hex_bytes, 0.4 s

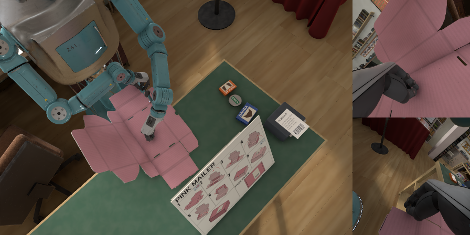R -275 1156 637, -16 98 -7, 90 18 39, 0, tips 12 43 121, 22 49 125, 4 50 126. L -212 1132 381, -4 100 -8, 52 9 85, 0, tips 13 -43 121, 22 -49 125, 3 -49 124. Base. Camera 1949, -8 92 37, 100 9 0

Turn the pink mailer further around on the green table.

7E946B8729767C76F7FFF82092B7797EC73F7B080A7A57CC800800800800800800FFF800800800800800800800800800800800800
